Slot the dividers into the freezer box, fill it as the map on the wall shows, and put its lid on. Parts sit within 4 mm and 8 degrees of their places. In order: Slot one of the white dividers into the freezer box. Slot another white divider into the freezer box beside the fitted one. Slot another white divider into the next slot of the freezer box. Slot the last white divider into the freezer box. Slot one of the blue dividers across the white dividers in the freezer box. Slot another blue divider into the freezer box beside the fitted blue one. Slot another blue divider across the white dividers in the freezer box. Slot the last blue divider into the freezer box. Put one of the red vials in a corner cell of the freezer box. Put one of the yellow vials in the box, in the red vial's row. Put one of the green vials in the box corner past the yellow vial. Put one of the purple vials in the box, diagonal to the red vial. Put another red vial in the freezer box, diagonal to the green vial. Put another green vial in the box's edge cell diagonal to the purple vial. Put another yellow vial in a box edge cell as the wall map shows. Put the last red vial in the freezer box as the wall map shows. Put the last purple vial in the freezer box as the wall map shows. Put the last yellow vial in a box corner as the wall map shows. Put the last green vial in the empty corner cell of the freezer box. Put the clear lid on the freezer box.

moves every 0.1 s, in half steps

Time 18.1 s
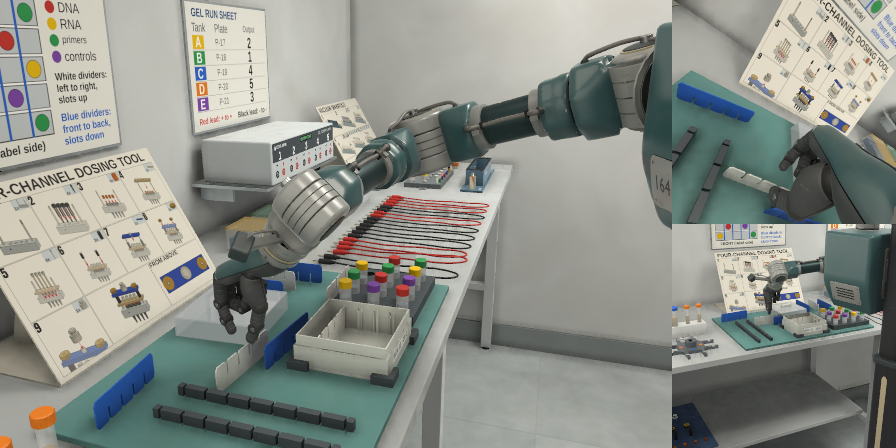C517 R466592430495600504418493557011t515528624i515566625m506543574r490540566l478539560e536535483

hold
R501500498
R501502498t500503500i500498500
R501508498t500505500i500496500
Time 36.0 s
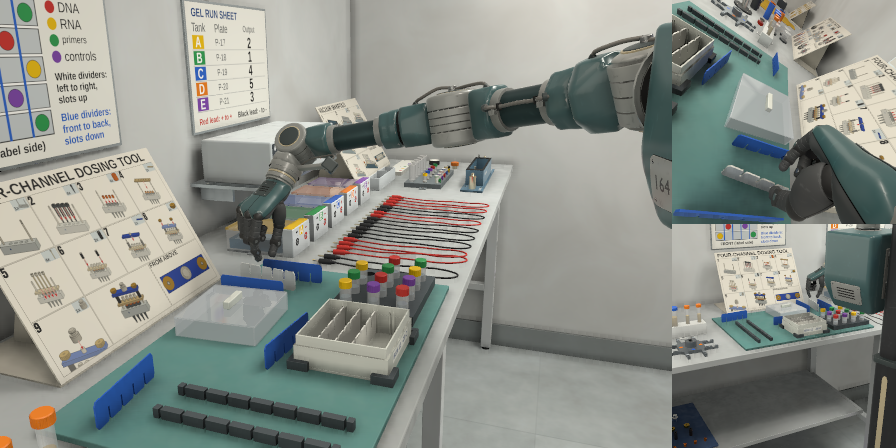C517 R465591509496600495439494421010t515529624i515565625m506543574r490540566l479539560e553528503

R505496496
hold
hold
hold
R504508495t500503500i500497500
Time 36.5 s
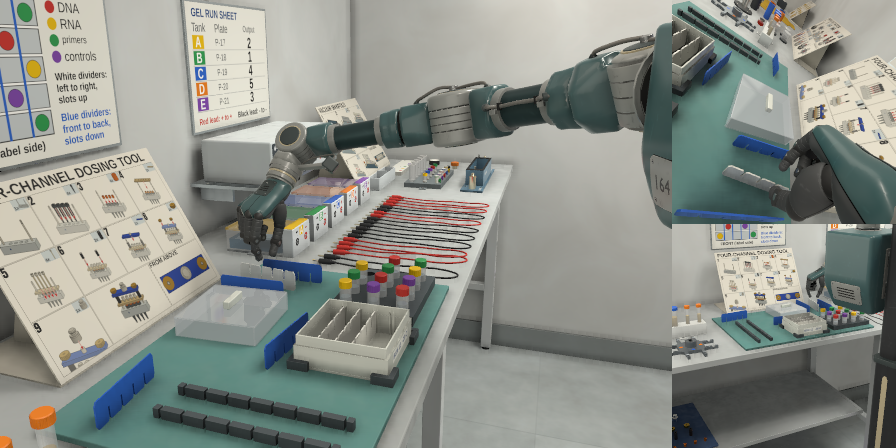C517 R465591509496600495439494421010t515529624i515565625m506543574r490540566l479539560e553528504

R502518494t500504500i500496500
R502526494t500504500
R504526495500498500500t500504500i501496500
R505522496t500503500i501496500
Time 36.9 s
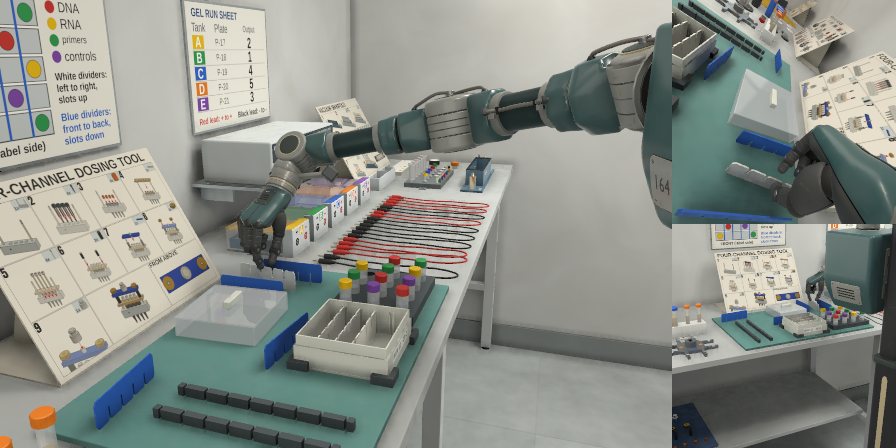C517 R465595509496600495439494421005t515532624i515561625m506543574r490540566l479539560e552530502

R502514497t500503500i501496500
Rt500504500i500496500
Ri500496500
Rt500504500i500496500
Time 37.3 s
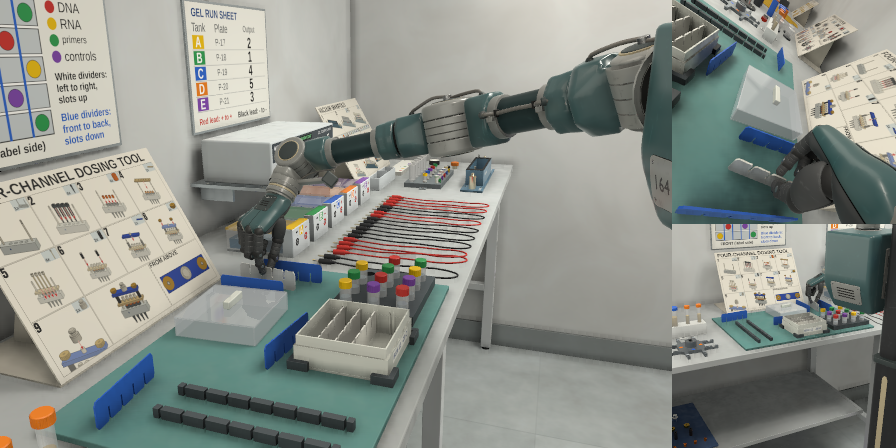C517 R465598509496600495440494420000t515537624i516556625m506543574r490540566l479539560e551532501

Rt500504500i501496500
Rt500504500i501496500
Rt499500500i500498500
Rt500504498i500495498r500500499l500500499
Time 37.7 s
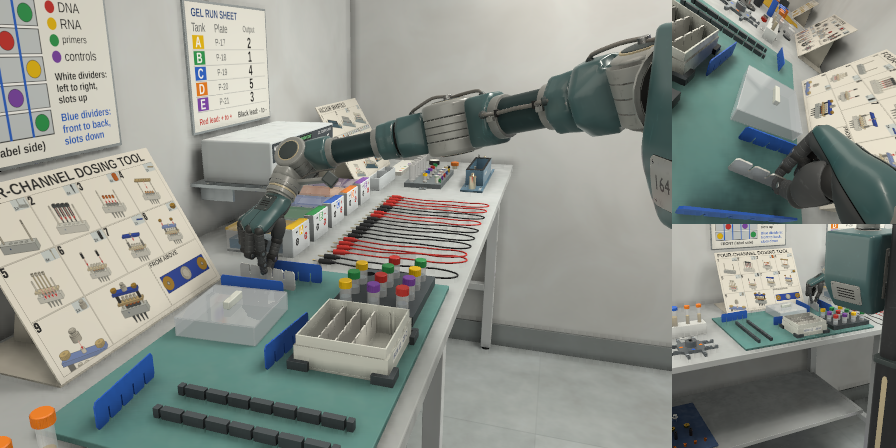C517 R465598509496600495440494420000t515539625i517554626m506543574r490540566l479539560e551531501

Rt501508497i501491496m500500497r500500497l500500497
R505494496t502512496i502490496
R505472496m500500497r500500497l501500497
R505444496500498500500t501511496m500500497r500500497l501501498
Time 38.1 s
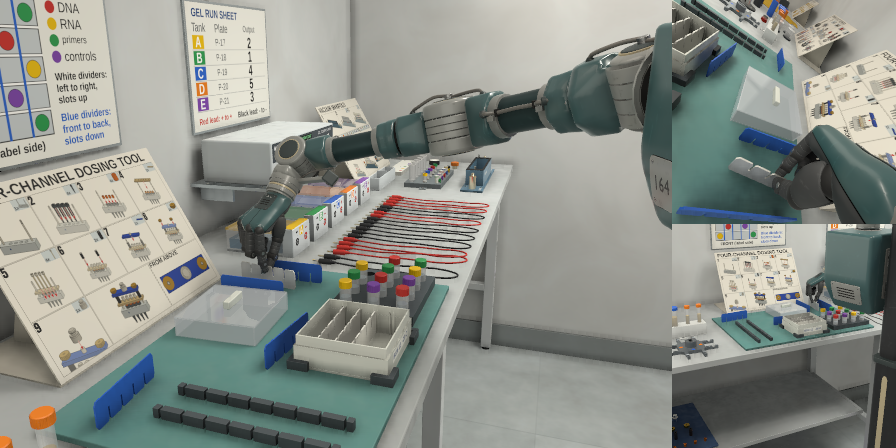C517 R465597509497600495440494420000t515540624i517553625m506544571r490540563l479539557e552531502

R506416492499486502500i501490496m500500497l501501498
R513404479499472502500t501510497m500500497r500500497l500500498e490456503
R533422452499456502500m500500497l500500498
R553452425499446502500m500500497r500501497l500500498
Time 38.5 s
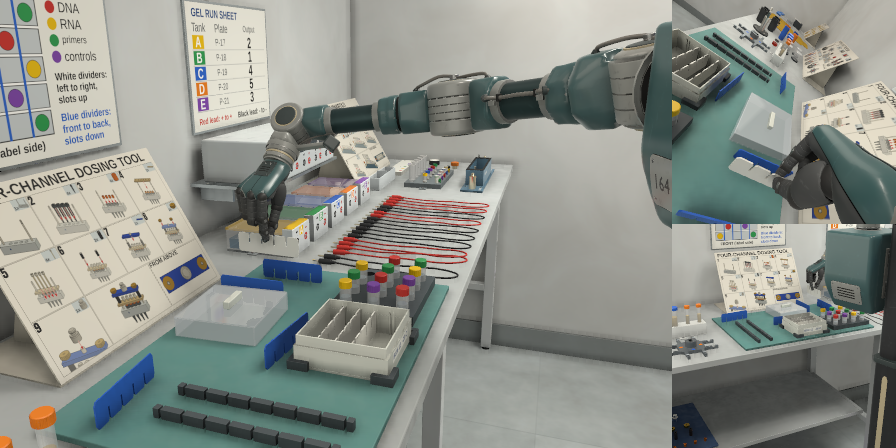C517 R468580505497600493455493411000t515540624i516552625m506544567r490540560l479540554e554523505

R566482410499440502500
R567494405499438502500m500500497r500501498l500501498
R568500404499438502500
R568500401499440502500e512502507
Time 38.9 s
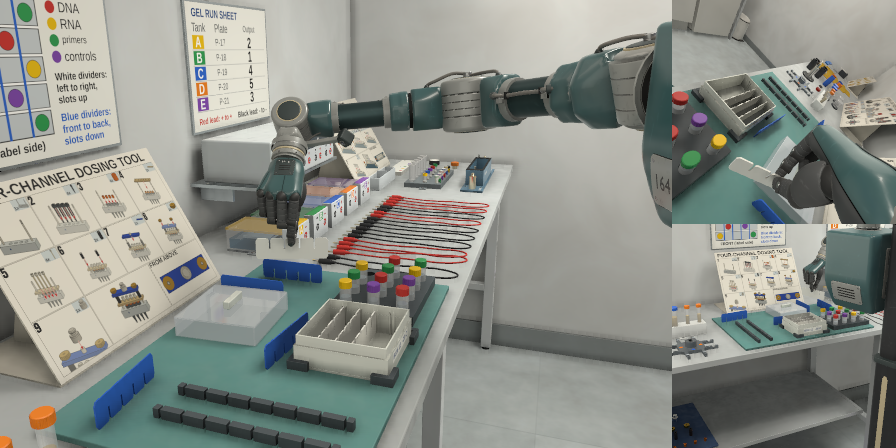C517 R480577489498600492492492401000t515540624i516552625m506544564r490541558l479541552e560523509

R569500402499440502500t502510496m500501499r499501499l500501499e505498504
R569500402499438502500e498502499
R567502402499438502500e494502495
R567502402499440502500r500502499
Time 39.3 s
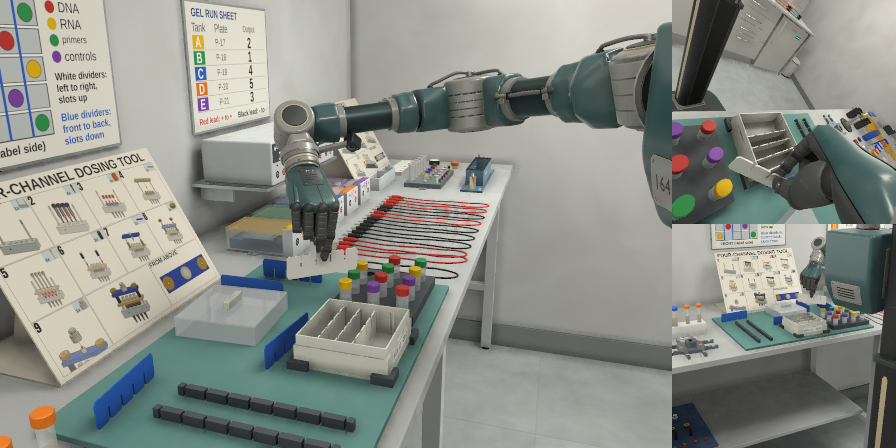C517 R495578467500600491539492408000t515540624i516552625m506545563r490542556l478542551e560522509

R567500402499440502500
R568502404500440500500
R565508409500442500500
R559514417497446500500
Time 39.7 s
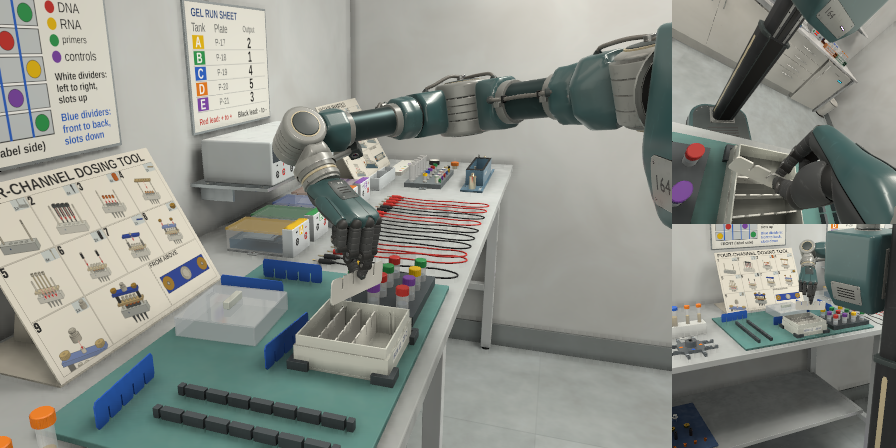C517 R509578448502600492574493433000t515540624i517552625m506545563r490543556l478542551e556524506

R543522438497458500500e471510479
R527526460500470500500
R513518482500486500500
hold
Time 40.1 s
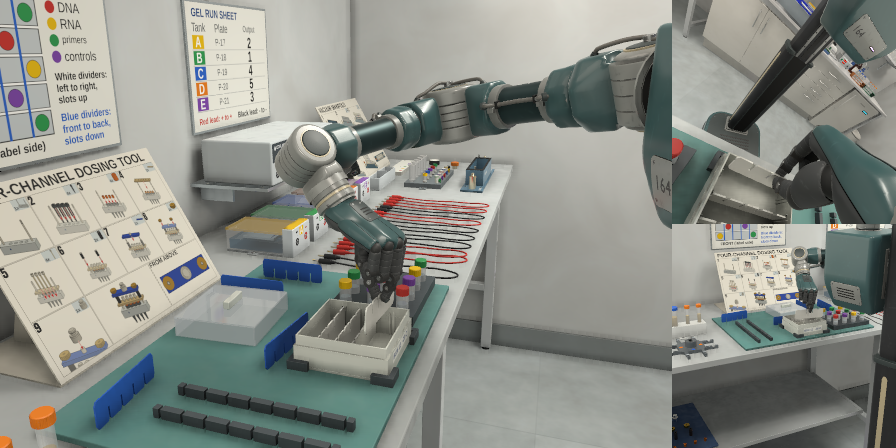C517 R515583439504600492587493452000t515540624i517552625m506545563r490543556l478542551e551526502

R503500500
R501500498500500500500
hold
R498498499497494498500
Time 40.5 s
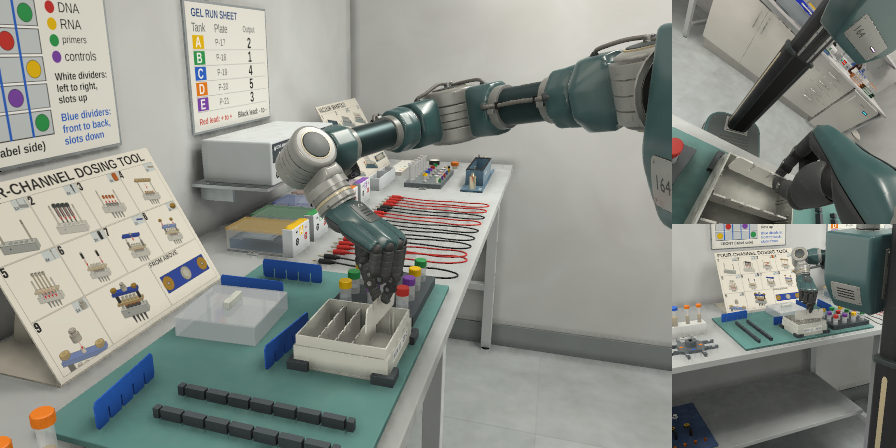C517 R515583439504600492587492452000t515540624i517552625m506545563r490543556l478542551e551526502

R499500502494492495500
R500506500496494495500
R501512498
R501514498
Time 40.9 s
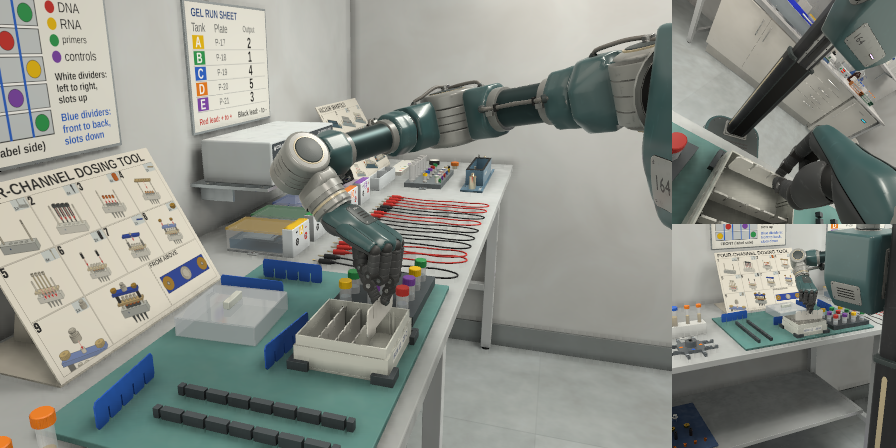C517 R515584440507599489589488455000t515540624i517552625m506545563r490543556l478542551e550528501

R503514500
R503514500
R503514500
R503516500502500501500
